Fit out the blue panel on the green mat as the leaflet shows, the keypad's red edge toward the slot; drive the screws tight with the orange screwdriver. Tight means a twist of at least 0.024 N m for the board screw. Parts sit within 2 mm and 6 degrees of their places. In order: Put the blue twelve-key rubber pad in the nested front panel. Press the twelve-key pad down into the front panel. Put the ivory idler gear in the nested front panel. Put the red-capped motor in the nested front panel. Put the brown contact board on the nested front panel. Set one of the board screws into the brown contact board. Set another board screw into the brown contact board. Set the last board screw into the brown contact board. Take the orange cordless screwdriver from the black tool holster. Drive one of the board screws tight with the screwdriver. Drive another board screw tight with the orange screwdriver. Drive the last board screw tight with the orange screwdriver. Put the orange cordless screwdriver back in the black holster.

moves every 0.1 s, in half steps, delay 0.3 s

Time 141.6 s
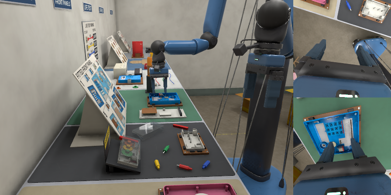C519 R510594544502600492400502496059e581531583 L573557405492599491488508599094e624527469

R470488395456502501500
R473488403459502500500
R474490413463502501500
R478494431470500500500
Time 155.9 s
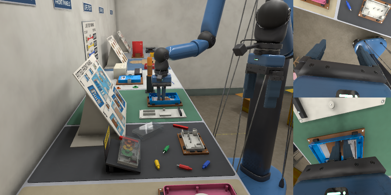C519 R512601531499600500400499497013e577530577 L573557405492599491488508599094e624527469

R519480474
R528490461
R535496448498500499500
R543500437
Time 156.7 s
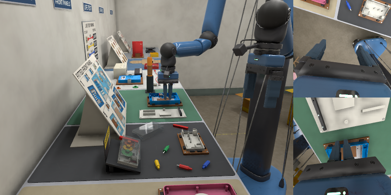C519 R521595519500600500400500497013e579530574 L573557405492599491488508599094e624527469

R523520467
R514526483
R504526493
R501516498
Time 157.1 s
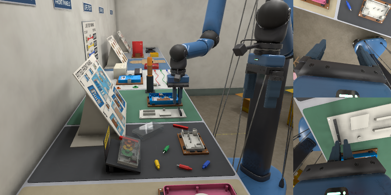C519 R530596506499600500400499497013e579529569 L573557405492599491488508599094e624527469

hold
hold
hold
hold
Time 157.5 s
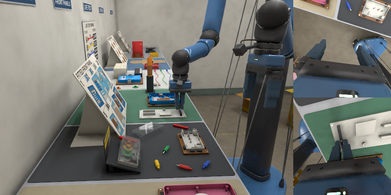C519 R532601503500600500400500497013e578528567 L573558405492599491488508599094e624527469

R500500500500500500487
hold
hold
hold
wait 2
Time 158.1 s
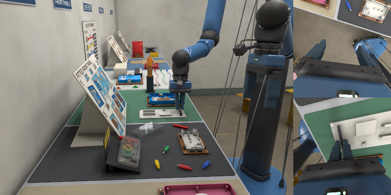C519 R532601503500600500400500497007e579528567 L573558405492599491488508599094e624527469

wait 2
R499490502
R499482502
R501476503
R500474504
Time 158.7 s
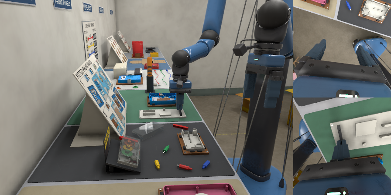C519 R532601503500600500400500497003e579528567 L573558405492599491488508599094e624527469

R497480514
R495490527501500498500
R492496541
R487500554
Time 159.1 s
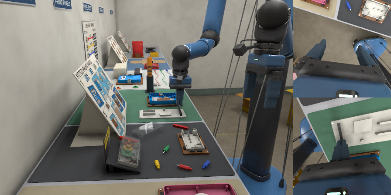C519 R532595504500600500400500497003e579528568 L573557405492599491488508599094e624527469

R485500569
R483500582
R481500585
R483500582
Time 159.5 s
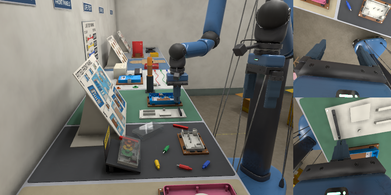C519 R529595514501600500400501497003e581530573 L573558405492599491488508599094e624527469

R484502571
R488506555
R493516535
R496524520
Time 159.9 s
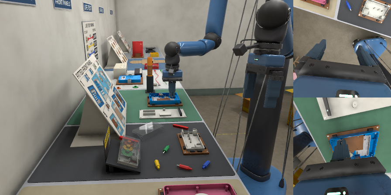C519 R526595532501600499400501497003e586532582 L573557405492599491488508599094e624527469

R497518510
R499506502
hold
hold
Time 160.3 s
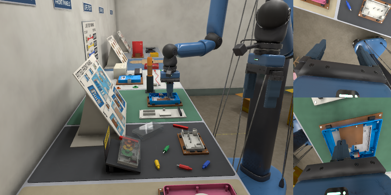C519 R524598539501600500400501497003e589532585 L573557405492599491488508599094e624527469

hold
R500504500
R498508499
R498508499
R500506500
R500506500
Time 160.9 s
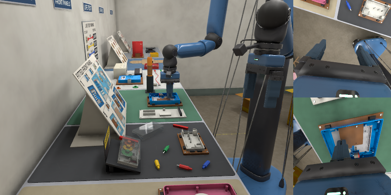C519 R524599539500600500400500497003e589532585 L573557405492599491488508599094e624527469

R502506501
hold
hold
hold
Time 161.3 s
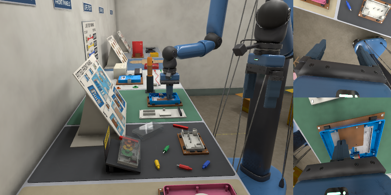C519 R524601539501600500400501497003e588532585 L573558405492599491488508599094e624527469

R500500500
hold
hold
R500500500500500500510
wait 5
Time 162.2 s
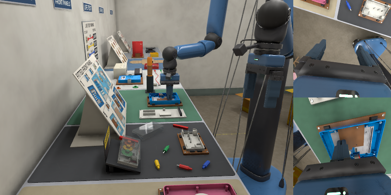C519 R524601539500600500400500497003e588532585 L573557405492599491488508599094e624527469

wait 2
R500482500
R502466496
R505468487
R507478474
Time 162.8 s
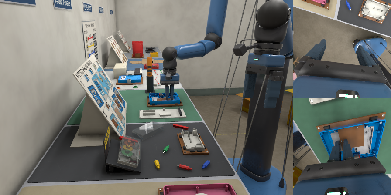C519 R524601539501600500400501497013e588532585 L573557405492599491488508599094e624527469

R510488460
R514496449
R518500437
R521500427
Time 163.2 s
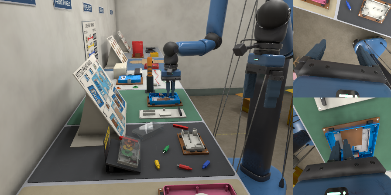C519 R525595535500600500400500497013e588532585 L573557405492599491488508599094e624527469

R520500429500500500500
R518500437
R513510450
R509522466
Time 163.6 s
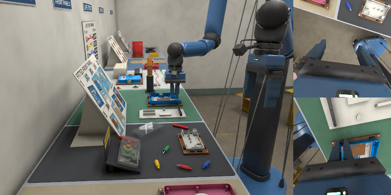C519 R529595521500600500400500497013e585531579 L573557405492599491488508599094e624527469

R505526482
R503524495
R500514500
hold
